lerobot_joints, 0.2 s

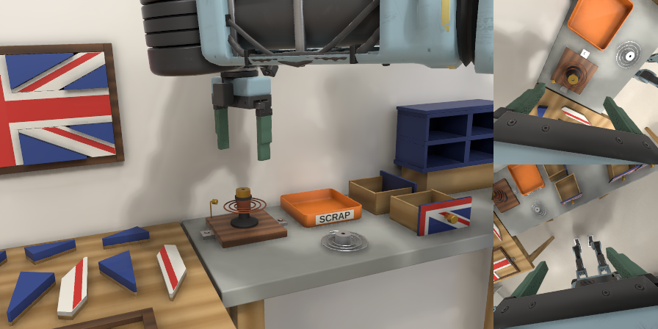R joints 131 0 -66 90 -72 112 -83, 361 59 376, 0 0 -100, 0 -100 0, 110. L joints 113 47 -85 69 88 -94 -42, 600 388 160, 0 0 -100, -90 -44 0, 110. Torso joints 434. Camera -129 503 317, 96 -16 -25, -17 -98 -4
{"right_j1.pos": 130.8, "right_j2.pos": -0.4, "right_j3.pos": -66.3, "right_j4.pos": 89.8, "right_j5.pos": -71.5, "right_j6.pos": 112.5, "right_j7.pos": -82.5, "right_grip.pos": 100, "left_j1.pos": 113.0, "left_j2.pos": 47.1, "left_j3.pos": -85.3, "left_j4.pos": 69.3, "left_j5.pos": 88.0, "left_j6.pos": -93.7, "left_j7.pos": -41.6, "left_grip.pos": 100, "t1.pos": 433.7}

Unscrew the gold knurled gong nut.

{"right_j1.pos": 130.8, "right_j2.pos": -0.4, "right_j3.pos": -66.3, "right_j4.pos": 89.7, "right_j5.pos": -71.5, "right_j6.pos": 112.5, "right_j7.pos": -82.6, "right_grip.pos": 100, "left_j1.pos": 112.3, "left_j2.pos": 46.5, "left_j3.pos": -85.0, "left_j4.pos": 68.1, "left_j5.pos": 87.6, "left_j6.pos": -93.2, "left_j7.pos": -52.6, "left_grip.pos": 66, "t1.pos": 433.7}
